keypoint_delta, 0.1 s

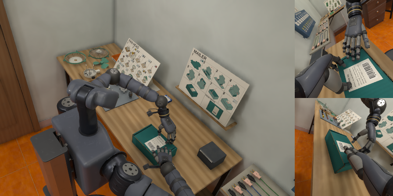R 173 1148 757, -2 98 19, 3 -19 98, 24, tips 56 104 74, 27 144 96, 1 141 114, -17 144 98, -40 123 85. L 199 1102 911, -12 99 -2, -66 -6 75, 59, tips 15 -14 124, 21 -80 126, 4 -96 127, -12 -79 122, -28 -84 110. Base. Camera 1211, 6 66 75, 100 -9 0

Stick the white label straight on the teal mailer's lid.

R523478464501500513500492520t501500500i500500500m501506495r500500500 L466476528481503518539500477t500522500i500482500m500491497r500479500l500483494 B500500500
